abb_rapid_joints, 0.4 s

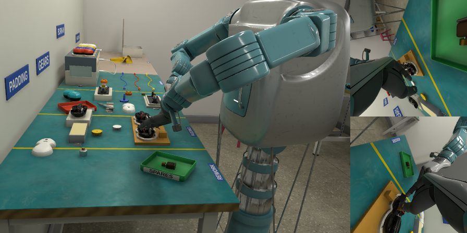R joints 53 51 -85 133 20 -49 2, 367 -84 69, 48 -3 -88, 12 99 3, 10, tips 15 29 124, 15 65 126, 6 44 74. L joints 85 38 -115 118 31 -20 -41, 420 10 90, 74 -39 -55, 61 73 30, 10, tips 15 -29 124, 15 -64 125, 6 -44 74. Torso joints 324. Base. Camera 528 940 431, -20 -93 -31, -98 18 9
T_ROB_R: MoveAbsJ [52.5,50.5,-85.5,133.1,19.6,-48.9,2.3], vmax, fine, tool0;
T_ROB_R: g_MoveTo 10.3;
T_ROB_R: Set_thumb [15.3,29.3,124.4];
T_ROB_R: Set_index [15.1,65.3,125.7];
T_ROB_R: Set_middle [6.4,43.8,74.0];
T_ROB_L: MoveAbsJ [85.1,37.5,-115.1,118.1,31.0,-19.7,-41.4], vmax, fine, tool0;
T_ROB_L: g_MoveTo 9.9;
T_ROB_L: Set_thumb [15.2,-28.8,124.0];
T_ROB_L: Set_index [15.4,-63.7,125.0];
T_ROB_L: Set_middle [6.1,-43.8,74.1];
Set_torso [323.5];
Set_base [0.0,0.0,0.0];

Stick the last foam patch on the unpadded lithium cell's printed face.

T_ROB_R: MoveAbsJ [62.2,47.1,-84.7,127.1,47.9,-51.4,0.3], vmax, fine, tool0;
T_ROB_R: g_MoveTo 10.5;
T_ROB_R: Set_thumb [15.1,29.5,124.8];
T_ROB_R: Set_index [15.1,64.2,124.7];
T_ROB_R: Set_middle [6.3,44.1,73.4];
T_ROB_L: MoveAbsJ [98.9,34.1,-129.5,127.2,29.0,-21.7,-55.2], vmax, fine, tool0;
T_ROB_L: g_MoveTo 6.0;
T_ROB_L: Set_thumb [14.9,-33.4,123.6];
T_ROB_L: Set_index [15.0,-59.4,124.6];
T_ROB_L: Set_middle [6.7,-43.8,73.6];
Set_base [0.1,0.0,0.0];
